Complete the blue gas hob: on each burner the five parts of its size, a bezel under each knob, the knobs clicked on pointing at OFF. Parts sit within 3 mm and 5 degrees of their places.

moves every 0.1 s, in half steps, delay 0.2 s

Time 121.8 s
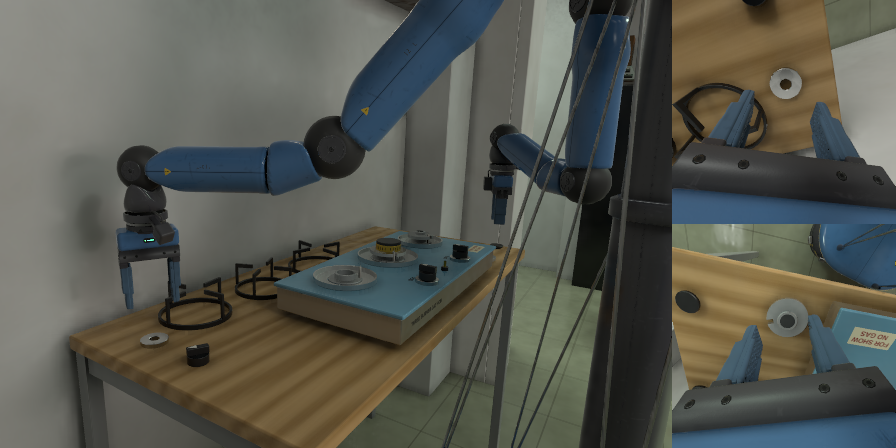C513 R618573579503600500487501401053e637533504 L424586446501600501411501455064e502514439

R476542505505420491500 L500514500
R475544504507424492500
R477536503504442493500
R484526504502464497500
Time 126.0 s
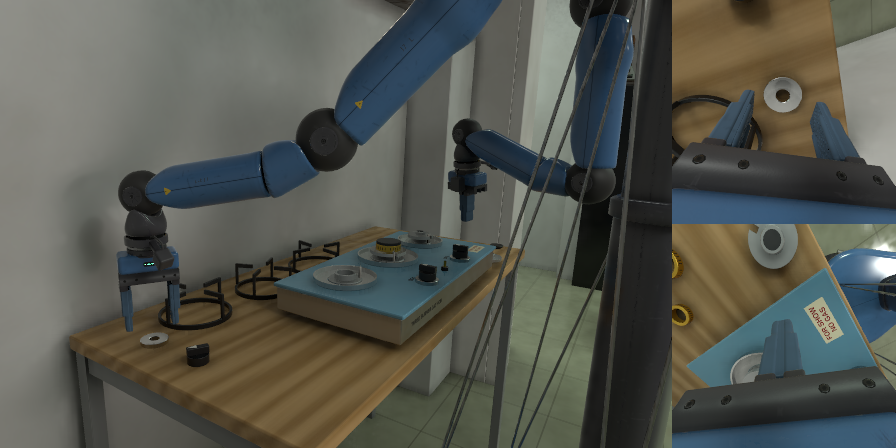C513 R594570567511599509554502416000e640533505 L423594446500600500411500455064e499512439

R570552546500474500540
R565550543500476500527
R553542536501482498500
R534528525503490499500
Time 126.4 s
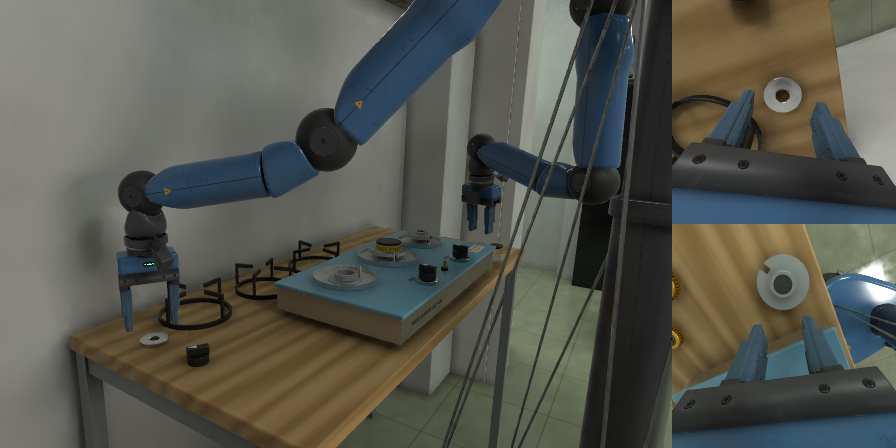C513 R608580576510599509567500426048e640533502 L423594446500600500411500455064e499512439

R520516514503494499500
R510508506
hold
hold
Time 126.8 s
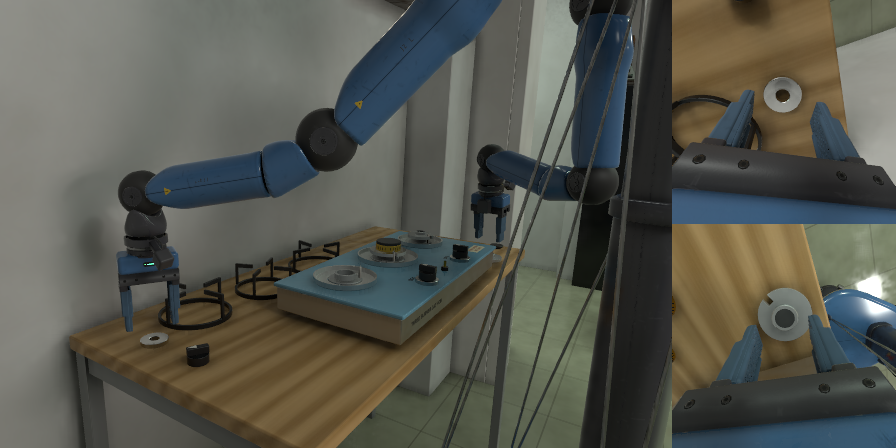C513 R615586581510599510572500431053e639533501 L423594446500600500411500455064e499512439

hold
R500510500500496500500
R500522500500492500500
R500530500500492500500
R502532501500492500500
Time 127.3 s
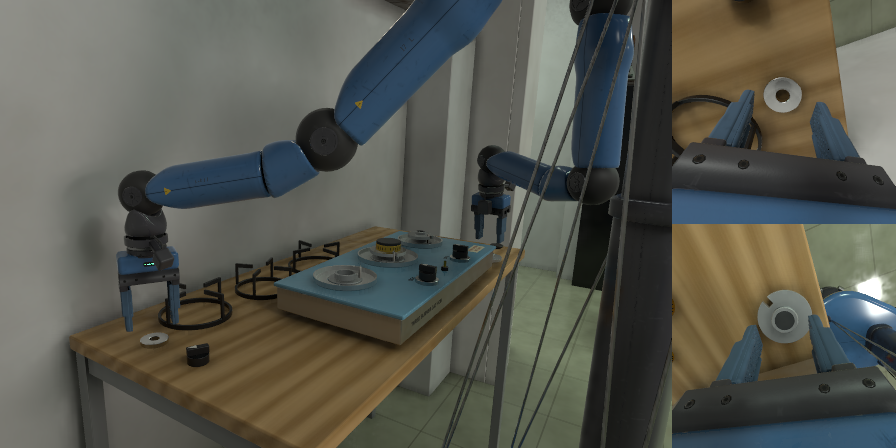C513 R615587581510599510573500432053e639533501 L423594446500600500411500455064e499512439

R503528499500492500500
R501526498500494500500
R500522500
R500516500
